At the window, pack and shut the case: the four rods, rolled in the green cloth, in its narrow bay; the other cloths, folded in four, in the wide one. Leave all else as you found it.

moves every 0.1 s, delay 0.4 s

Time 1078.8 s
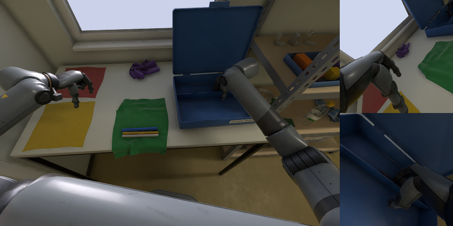C557 R566643372502598483490518598058t517509623i527584625m506584624r487540567e591600270 L418615352512598517464520409054t509528614i524450622m506464573r488467567e377570236 E510556

hold
R500498500
R501495500501500501500
R501493499503500501500
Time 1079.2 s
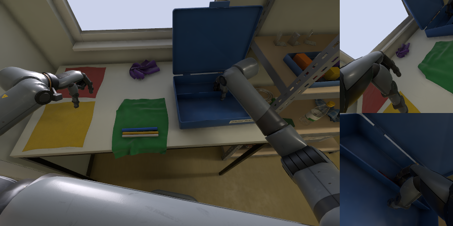C557 R566644372502598483490518598058t517509623i527584625m506584624r487540567e591600270 L418615352512598517464520409054t509528614i524450622m506464573r488467567e377570236 E510556

R501493496504500501500
R501496493504500500500
R502499491504500500500
R501501490504500501500
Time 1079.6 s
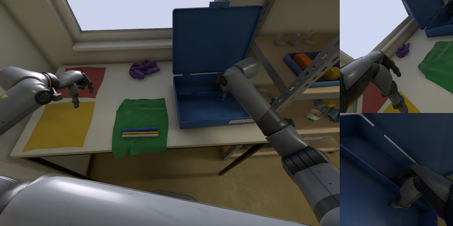C557 R566643372502598483490517598058t517509623i527584625m506584624r487540567e592600270 L418615352512598517464520409054t509528614i524450622m506464573r488467567e377570236 E510556

R501501491504500501500
R500503493503500500500
R500504495502500500500
hold
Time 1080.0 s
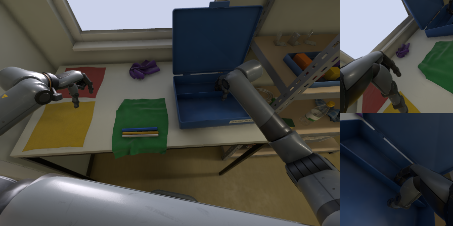C557 R566641369501599489490511599058t517509623i527584625m506584624r487540567e594602265 L418615352512598517464520409054t509528614i524450622m506464573r488467567e377570236 E510556

hold
hold
hold
R500500500
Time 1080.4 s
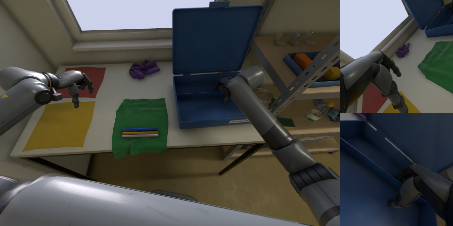C557 R566642366501600494490506599058t517509623i527584625m506584624r487540567e595604260 L418615352512598517464520409054t509528614i524450622m506464573r488467567e377570236 E510556

R500501500
R500503500
R500504500
R500504499
R501504499
R500500500
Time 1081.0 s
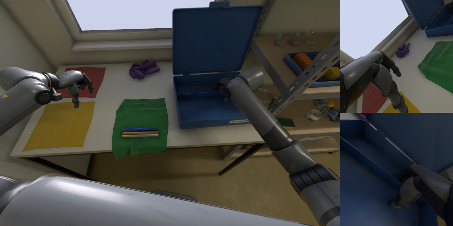C557 R566643366500600494490506599058t517509623i527584625m506584624r487540567e595604260 L418615352512598517464520409054t509528614i524450622m506464573r488467567e377570236 E510556

hold
R500500501500500500500
hold
hold
